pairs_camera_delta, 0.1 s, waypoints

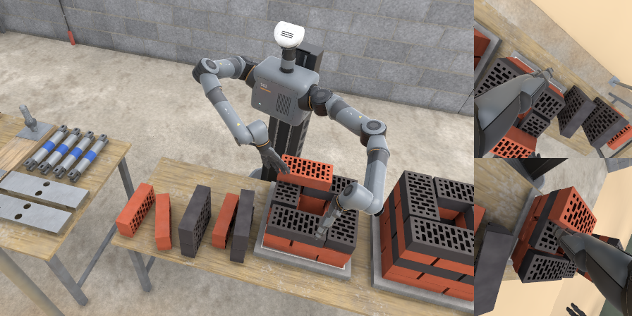R 136 82 1428, -2 100 -1, 67 2 74, 28, tips 58 103 74, 33 143 96, 6 153 102, -22 144 97. L 257 214 1226, -82 -1 58, -34 -80 -49, 28, tips 58 -103 74, 33 -143 96, 6 -153 102, -22 -142 100. Base. Camera 1455, 5 -69 -72

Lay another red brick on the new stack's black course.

R: position x=+2 y=-2 z=+0 rotation rx=-0.7 ry=-0.6 rz=+0.7 grip=-1 thumb thumb_x=+0 thumb_y=+0 thumb_z=+0 index index_x=+0 index_y=+0 index_z=+0 middle middle_x=+0 middle_y=-1 middle_z=+1 ring ring_x=+0 ring_y=+0 ring_z=+0 | L: position x=+1 y=-2 z=+0 rotation rx=+0.0 ry=-0.6 rz=-0.1 grip=-1 thumb thumb_x=+0 thumb_y=+0 thumb_z=+0 index index_x=+0 index_y=+1 index_z=+1 middle middle_x=+0 middle_y=+1 middle_z=+0 ring ring_x=+0 ring_y=-3 ring_z=-4 | base forward=-1 left=+0 turn_left=-5.6
